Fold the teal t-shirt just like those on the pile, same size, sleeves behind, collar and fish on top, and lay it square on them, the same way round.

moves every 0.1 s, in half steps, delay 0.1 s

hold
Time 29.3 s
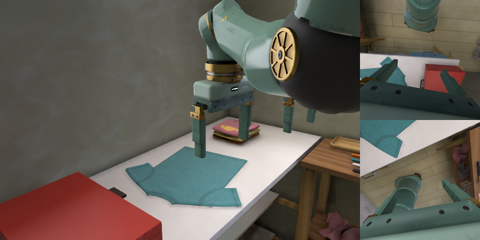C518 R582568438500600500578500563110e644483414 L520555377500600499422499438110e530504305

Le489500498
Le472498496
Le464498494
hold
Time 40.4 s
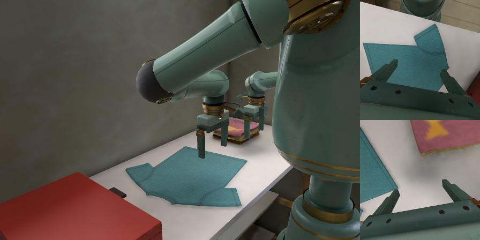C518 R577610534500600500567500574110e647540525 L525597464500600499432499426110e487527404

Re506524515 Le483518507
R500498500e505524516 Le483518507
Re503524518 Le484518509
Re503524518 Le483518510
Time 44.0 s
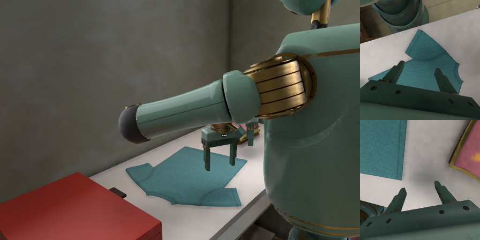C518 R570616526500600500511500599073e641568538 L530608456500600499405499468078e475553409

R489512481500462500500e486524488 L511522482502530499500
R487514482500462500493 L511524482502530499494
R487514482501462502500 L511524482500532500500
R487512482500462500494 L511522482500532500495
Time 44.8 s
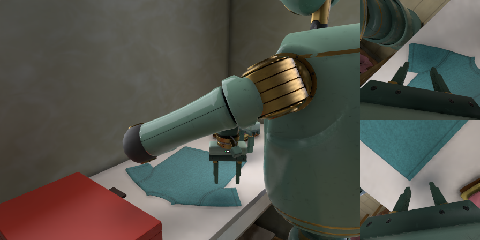C518 R565622518500600500456500590048e635576534 L534618448500600500401500513055e477564404

R489510485501466502500 L510520483500526500500
R489510485501468502495 L509518486500526500495
R489510485500470500500e489516485 L509516486500524500500
R491510487500472500496e491516487 L509516486500522500497
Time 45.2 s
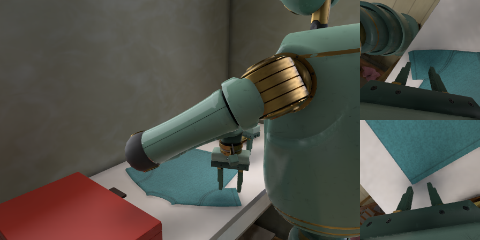C518 R562624515500600500435500576037e632578532 L536622445500600500406500533046e479567401

R492508486500474500500e491512491 L508516487500522500500
R493508487500476500497e493510493 L507514490500520500497
R493506490500478500500 L506512491502518499500
R493506490500482500500 L506510491502514499500
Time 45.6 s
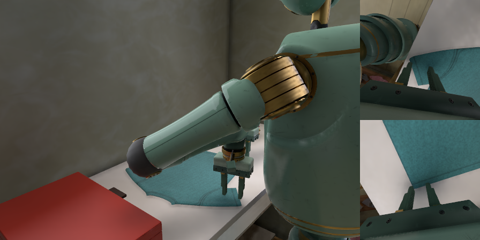C518 R560626513500600500421500561030e630581530 L538626442500600499412500548040e480570399

R496502495500490500500 L504506495500508500500
R499500498500496500500
L502500499
hold
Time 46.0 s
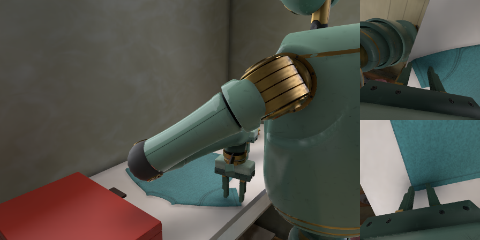C518 R559627511500600500416500554030e629582529 L538627441500600500416501554040e480571398

hold
hold
R500504500 L500502500
R500508500 L500508500
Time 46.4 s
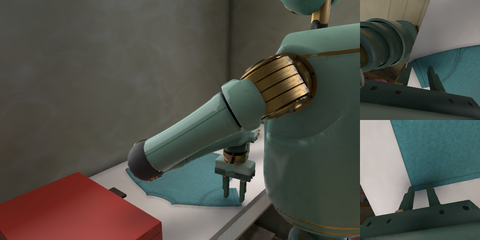C518 R559627511500600500416500554030e628582529 L538627441500600500416501554040e480571398

R500510500 L500512500
R500512500 L498512501
R500514500 L498512501
R500514497 L498512501
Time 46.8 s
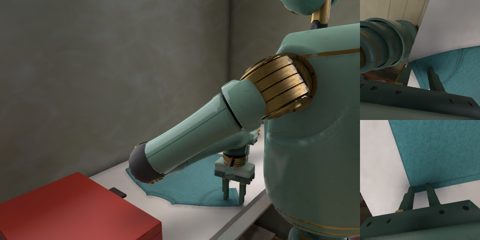C518 R559630512500600500416500554030e629583528 L538630441500600499416501554040e481572397

R500512497 L500512500
R499514498 L500510500
L500512500500500500500
hold
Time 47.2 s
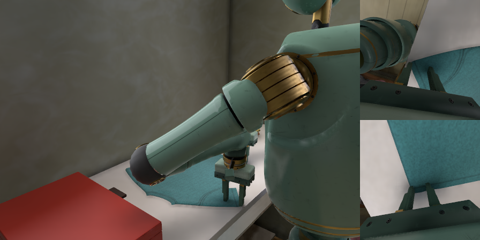C518 R559631512500600501416499554030e629583528 L538631441500600500416500554040e481573397

R502514499
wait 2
R499510498 L498508501
R499506498497500500497 L497506502500500500496
R497506500 L495506504
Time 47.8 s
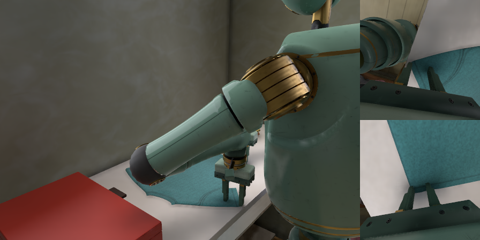C518 R559630512500600501416500554030e629583528 L538631441500600500416500554040e481573397

R497506502500500500496 L494506502500500500495
R497506502500500500500 L492506503
R497506502499500498497 L492506503498500501496
R497506502 L492506503
